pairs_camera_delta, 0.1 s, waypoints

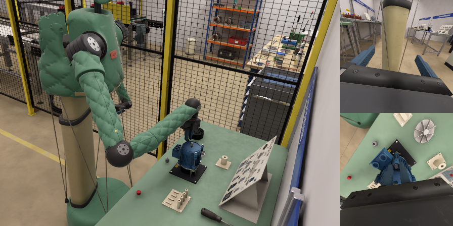R 107 144 1537, -8 88 47, 85 -18 49, 18. L -477 -7 2138, -51 34 -79, -86 -20 47, 110. Base. Camera 1036, 7 -88 -47

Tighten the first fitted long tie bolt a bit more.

R: position x=-2 y=-17 z=-16 rotation rx=+0.6 ry=-6.3 rz=-3.7 | L: position x=+0 y=+0 z=+0 rotation rx=-0.2 ry=-0.1 rz=+0.1 | base forward=+0 left=+0 turn_left=+0.0
